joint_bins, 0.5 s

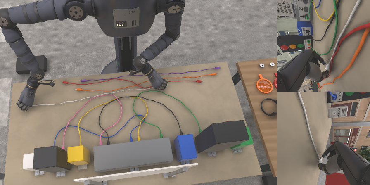R joints 17 87 -77 100 -26 -51 85, 364 -631 20, 10 -73 -68, 99 5 9, 11, tips 15 29 124, 15 65 126, 6 44 74, -10 40 66, -21 39 59. L joints -10 13 -46 118 -55 -105 23, 312 199 21, -12 72 -68, -99 -12 5, 10, tips 15 -29 124, 15 -65 126, 7 -43 74, -10 -40 66, -21 -39 59. Torso joints 771. Base. Camera 867 -47 1274, -38 6 -92, 11 99 2

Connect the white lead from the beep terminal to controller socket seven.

127 123 127 122 125 129 130 0 128 133 128 129 122 128 128 128 128 128 128 128 128 128 128 126 126 130 122 128 133 130 0 128 124 128 129 135 128 128 128 128 128 128 128 128 128 128 128 128 128 128
